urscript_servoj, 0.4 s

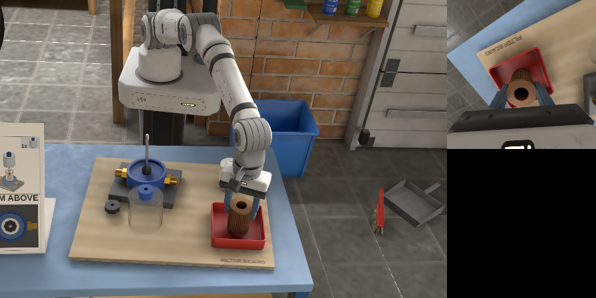R joints -23 61 46 0 72 -141, 734 291 87, 0 0 -100, -26 -96 0, 54. Torso joints 459. Base. Camera 1702 205 972, -81 2 -59, -4 99 10
servoj([-0.4083, 1.0722, 0.8072, -0.0008, 1.2612, -2.4675])
rq_move(130)
set_torso([0.459])
set_base([0.000, 0.000, 0.0000])

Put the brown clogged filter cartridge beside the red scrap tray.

servoj([-0.4062, 1.0749, 0.8225, 0.0059, 1.2376, -2.4717])
rq_move(95)
